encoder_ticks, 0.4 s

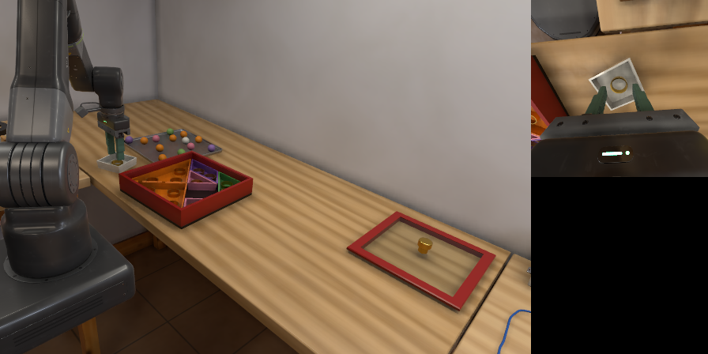R joints -56 42 92 0 45 56, 376 359 44, 0 0 -100, -1 100 0, 47. Torso joints 485. Base. Camera -121 -704 538, 67 59 -44, 69 -72 9
1407,2529,3099,2051,2563,2681,47,485,0,0,2048

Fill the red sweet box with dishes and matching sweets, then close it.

1409,2559,3104,2051,2529,2684,47,485,0,0,2048
